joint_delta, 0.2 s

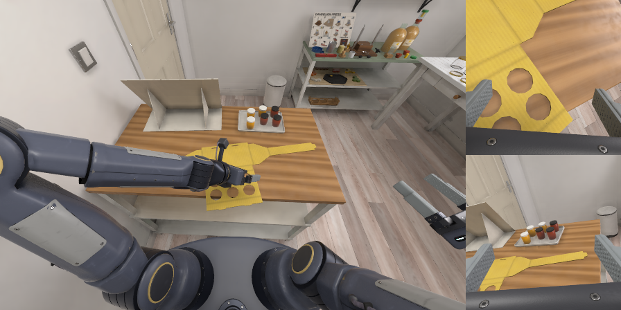R joints 34 -22 -52 122 62 90 65, 227 -420 292, 95 29 -7, 28 -94 -20, 110. L joints -9 18 28 134 87 -10 93, 365 -35 117, 44 -54 -71, -52 -80 29, 110. Torso joints 443. Base. Head 0 52. Camera 46 -1 629, 62 0 -79, 0 -100 0

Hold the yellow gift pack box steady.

R499501498500500501498500 L498574579509529348572500 B500500500
